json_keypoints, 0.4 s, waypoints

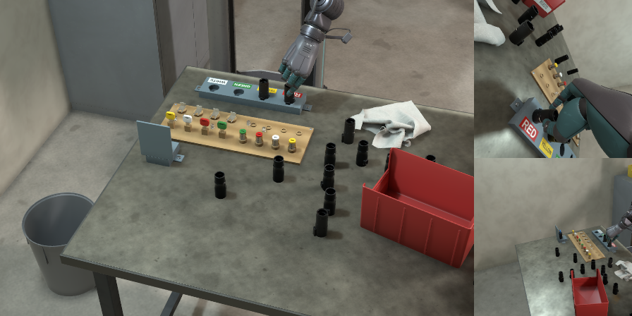R 563 285 56, 3 -39 -92, 100 6 1, 4, tips 15 29 122, 16 64 122, 7 32 70, -8 29 64, -17 31 56. Base. Camera 2087 671 1192, -71 -25 -66, -31 95 -3
{"arm": {"points": [559.3, 332.2, 166.4, 550.9, 284.7, 55.9, 574.8, 286.1, 56.1], "thumb": [15.3, 29.1, 121.6], "index": [15.9, 63.9, 122.4], "middle": [6.8, 32.3, 70.2], "ring": [-8.1, 28.8, 64.3], "little": [-17.1, 31.0, 56.4]}, "base": [0.0, 0.0, 0.000]}

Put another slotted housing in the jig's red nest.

{"arm": {"points": [558.7, 331.9, 164.4, 549.9, 284.1, 54.0, 575.2, 285.7, 54.2], "thumb": [15.4, 28.6, 121.1], "index": [15.9, 65.1, 122.4], "middle": [6.8, 32.2, 69.9], "little": [-16.3, 31.0, 56.8]}, "base": [-0.1, -0.1, 0.000]}
